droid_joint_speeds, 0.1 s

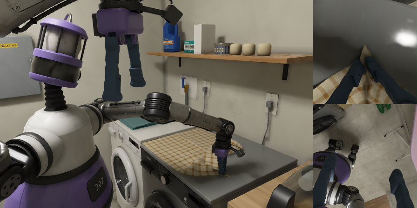R joints 161 26 -131 67 -34 115 -150, 408 -260 508, 0 0 -100, 0 -100 0, 100. L joints 105 -23 127 73 67 65 -59, 593 321 14, 2 -1 -100, -31 -95 0, 3. Torso joints 194. Camera 563 -624 582, -26 93 -26, 97 26 -3

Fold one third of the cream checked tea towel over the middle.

[0.02, 0.02, 0.00, 0.03, 0.00, -0.01, 0.01, 0.00, 0.31, -0.11, 0.02, 0.44, 0.07, -0.01, -0.33, 0.94, 0.002]
